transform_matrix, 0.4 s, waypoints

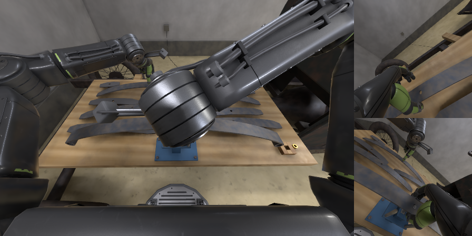R 297 5 180, 4 -4 -100, 100 -1 4, 26, tips 16 26 123, 24 69 125, 6 65 124, -10 43 56, -22 42 51. L 635 135 110, 5 0 -100, -100 -2 -5, 63, tips 15 -8 124, 24 -86 125, 6 -86 125, -10 -40 66, -21 -39 60. Base. Head 0 52. Camera 99 1 468, 61 0 -79, 0 -100 0
right matrix: 0.016 0.999 0.036 0.297 0.999 -0.014 -0.040 0.005 -0.039 0.036 -0.999 0.180; gripper: 0.026; thumb: 0.016 0.026 0.123; index: 0.024 0.069 0.125; middle: 0.006 0.065 0.124; ring: -0.010 0.043 0.056; little: -0.022 0.042 0.051
left matrix: 0.020 -0.998 0.052 0.635 -1.000 -0.020 -0.001 0.135 0.002 -0.052 -0.999 0.110; gripper: 0.063; thumb: 0.015 -0.008 0.124; index: 0.024 -0.086 0.125; middle: 0.006 -0.086 0.125; ring: -0.010 -0.040 0.066; little: -0.021 -0.039 0.060
base: 0.000 0.000 0.000
head: -0.004 0.908

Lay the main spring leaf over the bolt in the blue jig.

right matrix: 0.025 0.999 0.035 0.296 0.999 -0.023 -0.041 0.005 -0.041 0.036 -0.999 0.178; gripper: 0.011; thumb: 0.018 0.047 0.117; index: 0.023 0.056 0.122; middle: 0.005 0.059 0.122; ring: -0.011 0.042 0.056
left matrix: 0.020 -0.998 0.052 0.634 -1.000 -0.020 0.000 0.135 0.001 -0.052 -0.999 0.110; index: 0.023 -0.086 0.125; ring: -0.010 -0.040 0.065
